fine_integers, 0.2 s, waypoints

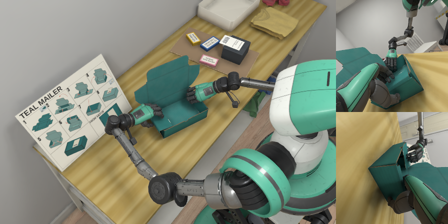R 540 -92 29, 61 -7 -79, 17 98 4, 14, tips 16 42 121, 21 71 125, 4 70 125, -12 70 121, -27 71 109. L 544 148 65, -5 -53 -85, 12 84 -53, 41, tips 15 -18 125, 21 -76 126, 4 -71 125, -12 -76 122, -27 -78 109. Base. Camera -33 614 1149, 43 -40 -81, -67 -74 1
53983,-9206,2937,2351,24663,-195,1410,1615,4166,12097,2112,7132,12480,431,7021,12476,-1232,6958,12149,-2739,7124,10915,54409,14786,6508,-1942,-30005,8677,4064,1519,-1790,12465,2119,-7565,12595,357,-7142,12509,-1231,-7553,12184,-2725,-7761,10940,0,0,0

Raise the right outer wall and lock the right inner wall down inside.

54132,-9188,2853,2360,24688,-204,0,1614,4766,11898,2035,6571,12409,431,6709,12387,-1234,6847,12151,-2739,6924,10915,54592,14889,6180,-1849,-30001,8526,2500,1450,-1801,12469,2119,-7551,12595,399,-5638,12072,-1236,-7572,12215,-2718,-7778,10938,4,-8,-2
